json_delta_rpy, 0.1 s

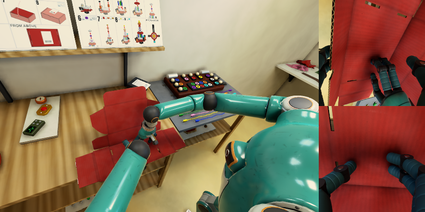R 507 54 20, 7 -1 -100, 25 97 0, 48, tips 0 -33 145, 12 30 146, -12 34 147. L 476 173 85, 36 -28 -89, 91 -12 41, 113, tips 0 64 145, 12 -64 147, -12 -69 145. Base. Camera 237 421 701, 39 -64 -66, -76 -63 15

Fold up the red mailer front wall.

{"right": {"grip": 0.47}, "left": {"position": {"x": 10.5, "y": -4.2, "z": -0.3}, "rotation": {"roll": 0.4, "pitch": 0.9, "yaw": 0.0}, "grip": 0.78, "middle": {"middle_x": 0.0, "middle_y": 1.2, "middle_z": 0.0}}}
